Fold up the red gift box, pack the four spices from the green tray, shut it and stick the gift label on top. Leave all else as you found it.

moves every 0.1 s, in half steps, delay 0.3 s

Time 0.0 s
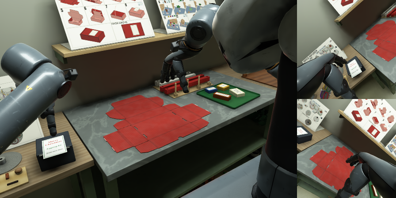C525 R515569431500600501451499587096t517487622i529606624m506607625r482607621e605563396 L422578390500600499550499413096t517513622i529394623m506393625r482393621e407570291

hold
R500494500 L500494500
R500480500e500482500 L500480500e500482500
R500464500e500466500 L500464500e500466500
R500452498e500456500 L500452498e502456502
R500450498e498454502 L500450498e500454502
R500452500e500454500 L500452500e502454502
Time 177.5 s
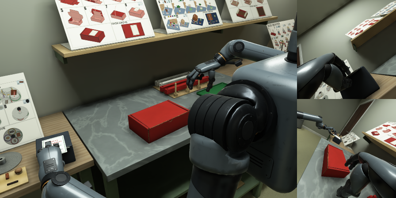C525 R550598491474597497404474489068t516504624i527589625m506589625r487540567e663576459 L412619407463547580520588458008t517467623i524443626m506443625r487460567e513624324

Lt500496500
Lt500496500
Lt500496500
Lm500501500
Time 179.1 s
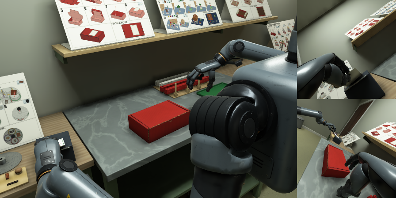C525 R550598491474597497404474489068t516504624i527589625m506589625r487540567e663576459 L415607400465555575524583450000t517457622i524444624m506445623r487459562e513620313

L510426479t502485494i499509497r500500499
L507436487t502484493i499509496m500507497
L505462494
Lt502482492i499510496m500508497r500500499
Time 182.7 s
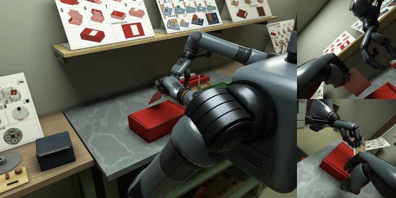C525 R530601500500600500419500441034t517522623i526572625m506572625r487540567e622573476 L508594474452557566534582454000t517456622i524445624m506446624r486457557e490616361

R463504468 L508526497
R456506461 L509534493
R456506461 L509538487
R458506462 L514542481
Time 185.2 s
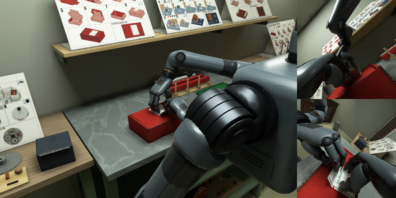C525 R505615478500600501419501441034t517521624i526572625m506572624r487540567e607580473 L514615467452558566534582453000t517456622i524445624m506446624r486457556e493619352

Ri500501500m500502502 L503484494t500500499i500497500m500497500
L505486492t500499498i500497500m500497500
L507486491t499502498i501494500m500494500r500501502
L509486487t499503498i501494500m500494500r500501505
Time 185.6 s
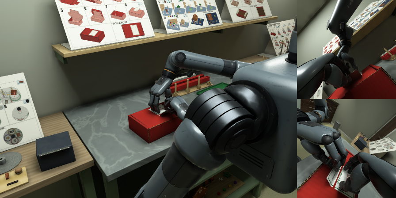C525 R505615478500600501419500441034t517521624i526572625m506571624r487540567e607580473 L514613467452558566534582453005t517464624i524443624m506444624r486457556e493619352

L514488483t499502498r500501505
Rt498503499m500503501 L516488480i500498501r500501505
Rt497502499m500504501 L516490482500500500500r500501505
L518492482r500501504
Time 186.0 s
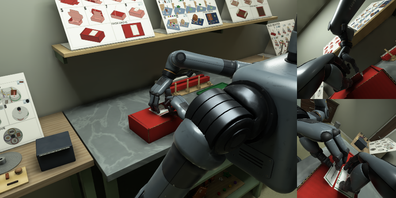C525 R505615477500600500419500441034t518522624i526572625m506571624r487540567e608580473 L515612465452557566534582454018t517473624i525437624m506438624r487458561e493619351

Rt496500500 L520490480t500494498r500501503
R503524506i500499500m500504502 L523486476t500493498
Rt496498500m500504502 L521484476t500493499
R503524506500500498500 L512494485t500498501
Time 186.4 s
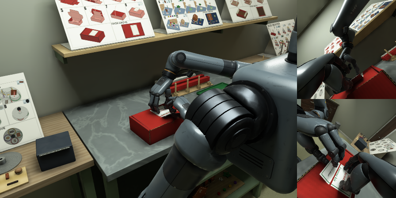C525 R505615477500600500419499441031t518524623i526572625m506571624r487540567e608580473 L518611461451557566534582454020t516473624i525437625m506437624r487460566e494620349

Rt497496501m500504502
Lt501502501
Rt497495501
hold
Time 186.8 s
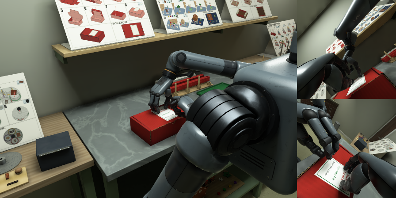C525 R505615477499600500419499441031t516524623i526573625m506572624r487540567e608580473 L521609458452557566534582454015t516469623i525437625m506437624r487460566e495620348

Rt498494501
Rt498493501 L497502506
Rm500504503 L495504508
Rt498492501 L495504508
Rt498491501
R503526506
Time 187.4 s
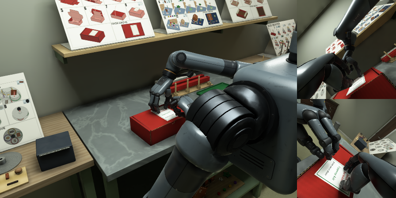C525 R505615477499600501419500441031t516525623i526572625m506572624r487540567e608580473 L521609458452557566534582454016t517470624i525437625m506437624r487460566e495620348

Rt498491501
R506522503t498489501i500502500m500508502 L502500498
R515510491 L512494483496500498500e501500492
R520496486498502496500t499489501m500509502 L513484467492500495500
R508484497 L496472457485502490500
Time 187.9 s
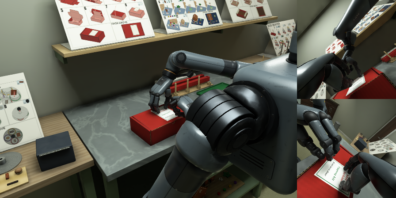C525 R505615477499600501419499441032t516523623i526572625m506571625r487540567e608580473 L520609458452557566534582454016t517470624i525437625m506437624r487460566e495620348

R491480513t502504500 L466462456478502484500
R479490526t502507499m500497499 L427458467470500477500e486492478
R477508528m500495498 L404458478465498472500e480490496
R486518521m500495498 L395456483461500472500e480488516
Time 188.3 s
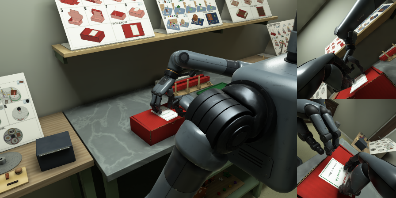C525 R507612477500600500419500442048t515513624i526574625m506580626r487540567e609579473 L519604450457568560539574445016t517470624i525437625m506437624r487460566e495620343

R495522508m500497499 L399458482462500474500e482490534
R500518502t500501500 L403456480462500474500e481488550
R502514500 L407460483464500474500e480482562
Rt500501500i500499500 L415466487468500477500
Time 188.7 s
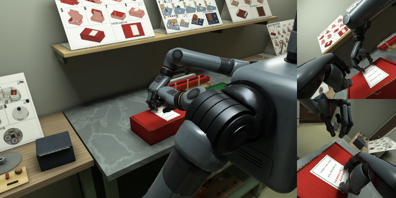C525 R503614481500600500419500442038t517519623i526574625m506574624r487540567e605579473 L497596445473589538552546428016t517470624i525437625m506437624r487460566e490618345

R506506497t501506500i500497500m500498500r500500499 L435476491476500483500
R513490487t501510498i500495499m500496499r500500497 L466486497487498491500
R523476472 L490496499496498498500
R537472453t500496501i500503501m500502501r500500501
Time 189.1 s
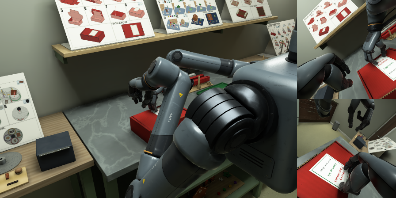C525 R503615481500600500419500442038t517519623i526573625m506574624r487540567e605579473 L482589442488598518557521420016t517470624i525437625m506437624r487460566e487614357

R544484440i500505501
R542500442
R533510453
R521520472t500499500
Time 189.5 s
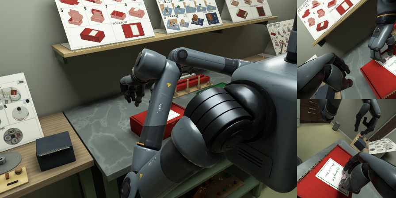C525 R509611473500600501419501442030t517525623i526571625m506572624r487540565e613580473 L479588441490599514558517420016t517470624i525437625m506437624r487460566e486614358

R509524487
R503524494
R500518498
R502512500
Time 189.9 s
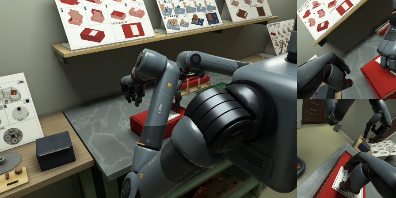C525 R515613465501600501419501442037t517520624i526574625m506574625r487540566e619583472 L479588441490599514558517420016t517470624i525437625m506437624r487460566e486614358

hold
hold
hold
hold
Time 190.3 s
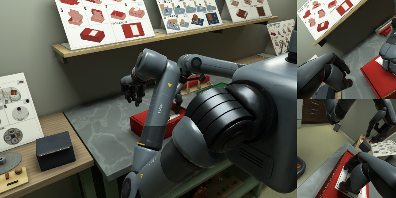C525 R515615464500600501419500442038t517520624i526574625m506573624r487540566e620584472 L479588441490598514558517420016t517470624i525437625m506437624r487460566e486614358

L500498500
Rt500501499m500501501 L502498498
hold
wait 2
R502500500t500496500i500504500m500506501 Lt500503500i500497500m500496501
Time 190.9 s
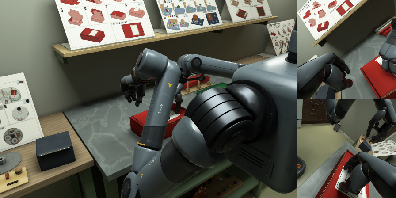C525 R515615464500600501419500442037t517520623i526574625m506573624r487540566e620584472 L480588441490598514558517420016t517470624i525437625m506437624r487460566e486614358

R502488500t500490501i501511500m500513501 Lt500508500i501491500m500491501
R500468500t500488501i501511500m500517501 Lt500514500i501486500m500486500
R506450503500502500500m500509500 Lt500514500i501486500m500486500
R533446513500512500500t500496500m500501499
R566450525500524500500
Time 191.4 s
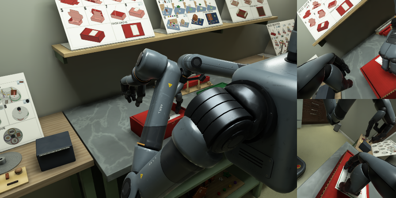C525 R516614464501600500419501442050t517515624i527580625m506581625r487540566e619583472 L480588441490599514558517420026t517474624i525432625m506432625r487460566e486614358

R583450532500530500500
R585448533498532500500
R581450532498532500500
R573454530500528500500
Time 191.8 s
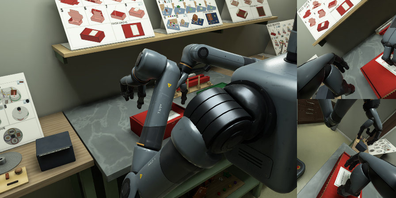C525 R525602468500600501412500452060t517509624i527585625m506586624r487540566e632578473 L479588441490599514558517420049t517486624i527420625m506420625r487460566e486614358

R545472517500516498500
R518490506
hold
hold
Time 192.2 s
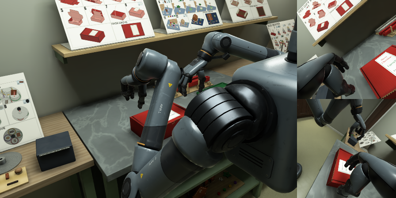C525 R542592474500600501404500473060t517509624i527585625m506586624r487540566e648573469 L480588441490598514558517420050t517486624i527420625m506420625r487460566e486614358

hold
hold
L502498498
hold
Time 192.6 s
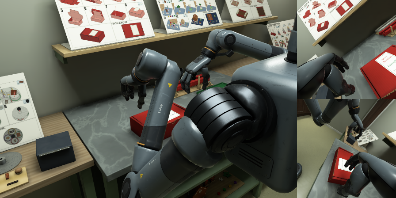C525 R542592474500600500404500473060t517509624i527585625m506586624r487540566e648572469 L479588441490599514558517420050t517486624i527420625m506420625r487460566e486614358

hold
hold
L500500498
hold
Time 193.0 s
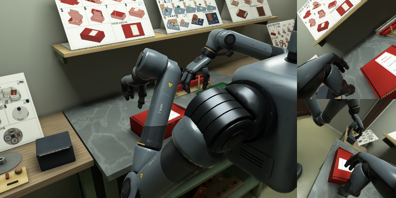C525 R542592474500600500404501473060t517509624i527585625m506586624r487540566e647572469 L480588441490598514558517420050t517486624i527420625m506420625r487460566e486614358

hold
hold
hold
hold
hold
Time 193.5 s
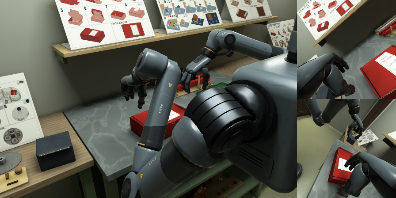C525 R542592474500600500404500473060t517509624i527585625m506586624r487540566e647572469 L480588440490599514558517420050t517486624i527420625m506420625r487460566e486614358

hold
hold
hold
hold
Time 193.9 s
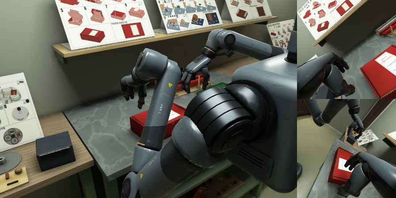C525 R542592474500600500404500473060t517509624i527585625m506586624r487540566e647572469 L480588440490599514558517420050t517486624i527420625m506420625r487460566e486614358

done
